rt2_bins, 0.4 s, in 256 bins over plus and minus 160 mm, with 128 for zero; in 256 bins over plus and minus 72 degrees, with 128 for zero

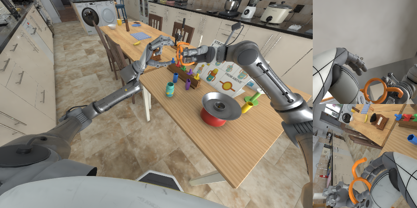R 626 5 1128, -34 94 0, 83 30 -48, 54, tips 13 14 134, 26 84 135, 7 85 135, -11 47 60. L 610 58 1128, 27 -96 0, -3 -1 -100, 72, tips 11 -7 134, 26 -95 135, 6 -95 135, -11 -43 71. Base. Head 12 50. Camera 134 18 1343, 63 13 -77, 21 -98 0

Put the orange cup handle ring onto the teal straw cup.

0 127 127 129 128 128 128 158 128 128 128 128 128 128 128 128 128 128 128 128 127 127 129 128 128 128 78 128 128 128 128 128 128 128 128 128 128 128 128 128 128 128 128 128
